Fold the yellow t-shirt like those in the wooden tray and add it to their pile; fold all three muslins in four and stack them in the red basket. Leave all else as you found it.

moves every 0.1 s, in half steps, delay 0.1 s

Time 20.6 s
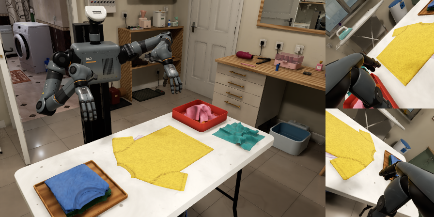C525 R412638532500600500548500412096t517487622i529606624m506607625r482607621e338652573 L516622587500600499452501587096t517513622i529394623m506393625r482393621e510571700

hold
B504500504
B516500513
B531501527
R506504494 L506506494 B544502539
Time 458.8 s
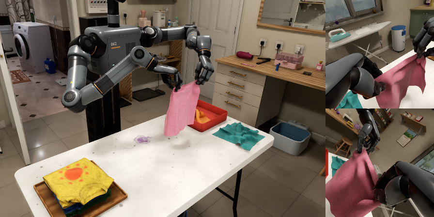C525 R518595514534594489594466500000t519543622i524556625m506554623r486543557e406608502 L548595542463591480453500588000t518457622i524443624m506446623r486457556e547553664

hold
hold
hold
hold
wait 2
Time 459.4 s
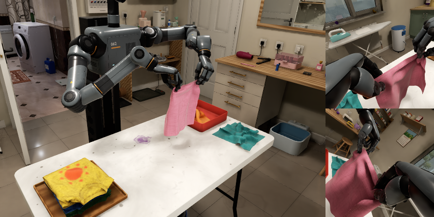C525 R518595514534594489594466500000t519543622i524556625m506554623r486543557e406608502 L548595542463591480453500588000t518457622i524443624m506446623r486457556e547553664

hold
hold
hold
hold
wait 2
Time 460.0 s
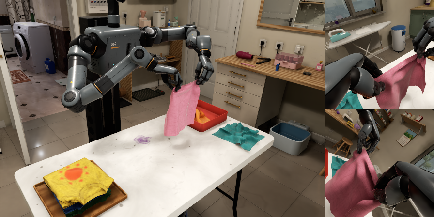C525 R518595514534594489594466500000t519543622i524556625m506554623r486543557e406608502 L548595542463591480453500588000t518457622i524443624m506446623r486457556e547553664

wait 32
R500512498512506496500 L496492496498498492500
R500524496522514492500 L492486490496494484500
R500528494526516492500 L490484488494494480500
R500528494528516492500 L488484488494494480500
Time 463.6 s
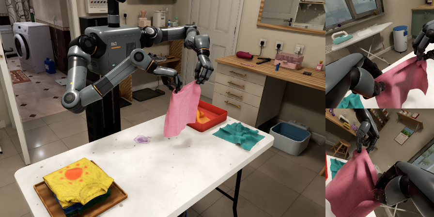C525 R518597514536593496593464492000t519543622i524556625m506554623r486543557e404611505 L548593541469592478451504587000t518457622i524443624m506446623r486457556e547553664

R500528494528516490500 L488486488494494482500
R500526496526516490500 L490486486494494482500
R500524496526516490500 L490486486494494480500
R500522496528516492500 L488486486494494480500
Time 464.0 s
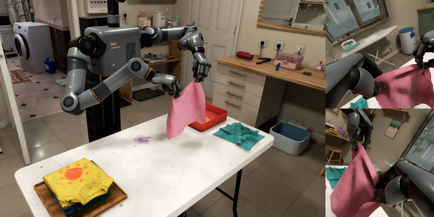C525 R518603513542590510589462474000t519543622i524556625m506554623r486543557e400618512 L546590538483595473449515585000t518457622i524443624m506446623r486457556e547554663

R502522496530512498500 L486488486496494484500
R504522496530508502500 L488486484500496488500
R508522498532506504500 L488484480502496490500e510502468
R508522498532506506500 L486484478502496490500e511502464
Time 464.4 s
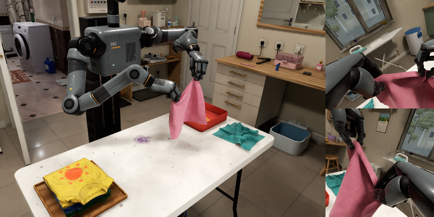C525 R519608513546585525585467458000t519543622i524556625m506554623r486543557e399622519 L544587535496595471448523582000t518457622i524443624m506446623r486457556e549556659

R508520498532504506500 L484486478502498490500e511504464
R508520500530504504500e514510516 L484486480502498490500e509502464
R508518502530506504500 L486486484502496490500
R508518502532506506500 L488486486502496490500
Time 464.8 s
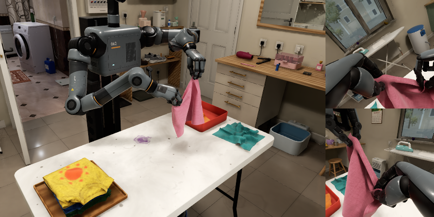C525 R521612513544579544584482449000t519543622i524556625m506554623r486543557e402624522 L541584530504596472448526581000t518457622i524443624m506446623r486457556e551557651

R506512500532506506500 L490490488502498490500
R504510498530506504500 L494494492500498492500m500505498
R500508500520504502500t500508497i499493497m500496498r500499502 L498496498500498494500
R498506500508502500500t499499500i500499499m500501500r500499505 L498496500
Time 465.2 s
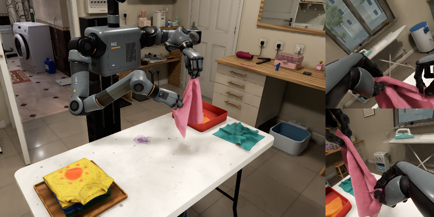C525 R522614514543568559582498443000t519543622i524556625m506554623r486543557e405625524 L540583527511596474448528580000t517457621i524443624m506447623r486457556e552557646

R498504500504502498500t498491502i500504500m500506502r500497507 L498496500500500500500
R498504498i500503500r500498507
R498502498502502498500t499488501i501508500m500509501r500499505
R498502498504502496500t500496500i500504500m500503500r500500503
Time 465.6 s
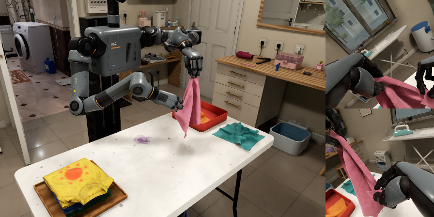C525 R522615514544565562581500442006t517536623i525559624m506559625r487540564e404626526 L539582527512596474448529580000t517457621i524443624m506447623r486457556e552557645

R496500500t500494500i501509500m500505500 L500500502
R496502500504500498500t500498500i501506500m500501500
R496502498504502498500t500494500i501509500m500505499
R496502498504502498500t500497500i501505500m500503499
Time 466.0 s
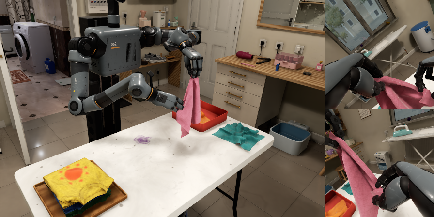C525 R521616514546562563581500441020t517529623i525566624m506565625r487540566e403627527 L539582528512596474448529580000t517457621i524443624m506447623r486457556e552557645

R496502498504502496500t500494500i501509500m500507499
R494504496504502496500
R488506494508504494500m500504499
R482510490512504492500m500501500
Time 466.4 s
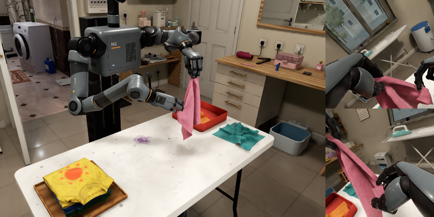C525 R520616513549559564580499440033t517524623i526574624m506573624r487540566e401627529 L539582528512596474448529580000t517457621i524443624m506447623r486457556e552557645

R474512482512506490500i500501501m500499500
R464516475512506490500i500499501m500498500
R458516473512506490500i500496500m500497500
R452520469514506490500i500495500
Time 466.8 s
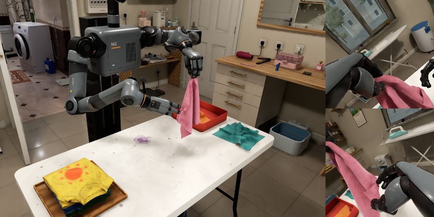C525 R515618510555550567578499437036t517523623i526576625m506574624r487540566e396629533 L540582528512596474448529580000t517457621i524443624m506447623r486457556e552557645

R449522467514506490500
R451520467512506490500
R470512480
R490504494502500498500
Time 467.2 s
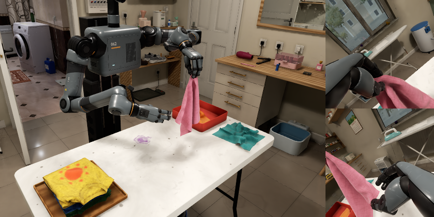C525 R505622503562539569574500433032t517523623i526571625m506571624r487540566e387629538 L539582528512596474448529580000t517457621i524443624m506447623r486457556e552557645

R500500500
hold
hold
hold
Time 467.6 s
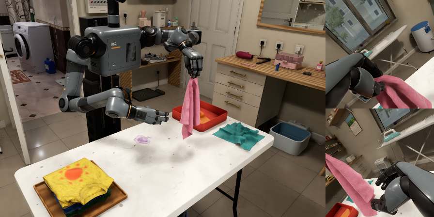C525 R504623502562538569574500433032t517523623i526571625m506571624r487540566e386629538 L540582528512596474448529580000t517457621i524443624m506447623r486457556e552557645

hold
hold
hold
hold
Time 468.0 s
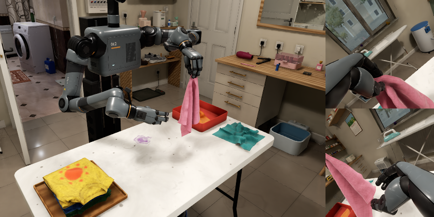C525 R504623502562538569574500433032t517523623i526571625m506571624r487540566e386629538 L539582528512596474448529580000t517457621i524443624m506447623r486457556e552557645

hold
hold
hold
hold
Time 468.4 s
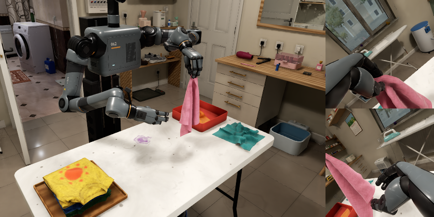C525 R504623502562538569574500433032t517523623i526571625m506571624r487540566e386629538 L539582528512596474448529580000t517457621i524443624m506447623r486457556e552557645

hold
hold
hold
hold
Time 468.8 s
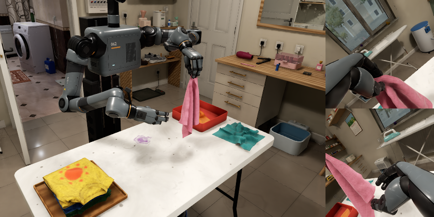C525 R504623502562538569574500433032t517523623i526571625m506571624r487540566e386629538 L539582528512596474448529580000t517457621i524443624m506447623r486457556e552557645

hold
hold
hold
hold
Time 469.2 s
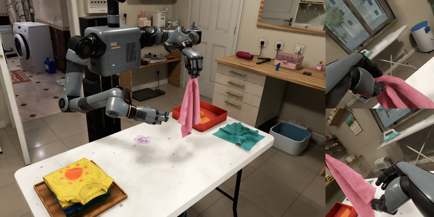C525 R504623502562538569574500433032t517523623i526571625m506571624r487540566e386629538 L539582528512596474448529580000t517457621i524443624m506447623r486457556e552557645

hold
hold
hold
hold
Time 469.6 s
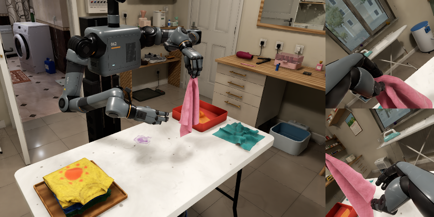C525 R504623502562538569574500433032t517523623i526571625m506571624r487540566e386629538 L539582528512596474448529580000t517457621i524443624m506447623r486457556e552557645

hold
hold
hold
hold
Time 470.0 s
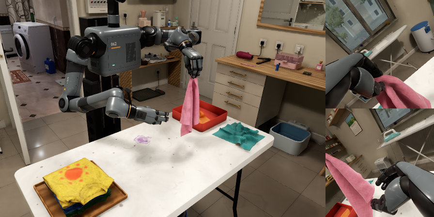C525 R504623502562538569574500433032t517523623i526571625m506571624r487540566e386629538 L539582528512596474448529580000t517457621i524443624m506447623r486457556e552557645

hold
hold
hold
hold
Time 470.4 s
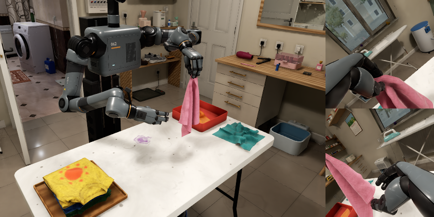C525 R504623502562538569574500433032t517523623i526571625m506571624r487540566e386629538 L539582528512596474448529580000t517457621i524443624m506447623r486457556e552557645

hold
hold
hold
hold
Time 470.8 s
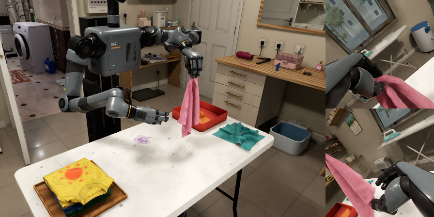C525 R504623502562538569574500433032t517523623i526571625m506571624r487540566e386629538 L539582528512596474448529580000t517457621i524443624m506447623r486457556e552557645

hold
hold
hold
hold
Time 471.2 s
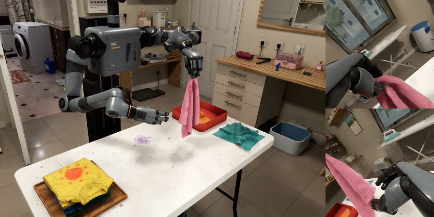C525 R504623502562538569574500433032t517523623i526571625m506571624r487540566e386629538 L539582528512596474448529580000t517457621i524443624m506447623r486457556e552557645

hold
hold
hold
hold
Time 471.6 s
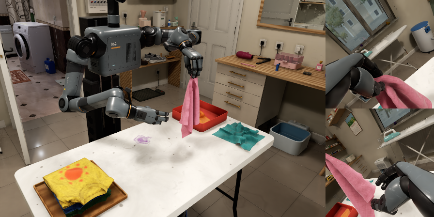C525 R504623502562538569574500433032t517523623i526571625m506571624r487540566e386629538 L539582528512596474448529580000t517457621i524443624m506447623r486457556e552557645

hold
hold
hold
hold
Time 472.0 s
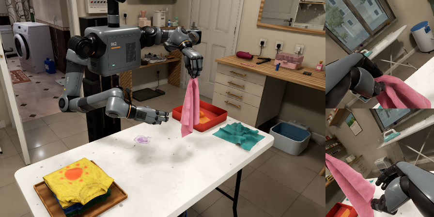C525 R504623502562538569574500433032t517523623i526571625m506571624r487540566e386629538 L539582528512596474448529580000t517457621i524443624m506447623r486457556e552557645

hold
hold
hold
hold
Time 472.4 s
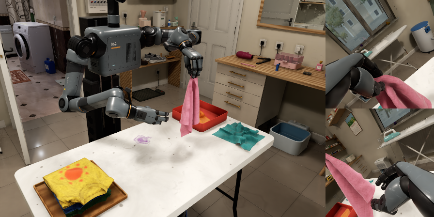C525 R504623502562538569574500433032t517523623i526571625m506571624r487540566e386629538 L539582528512596474448529580000t517457621i524443624m506447623r486457556e552557645

hold
hold
hold
hold
L500500500500502500500
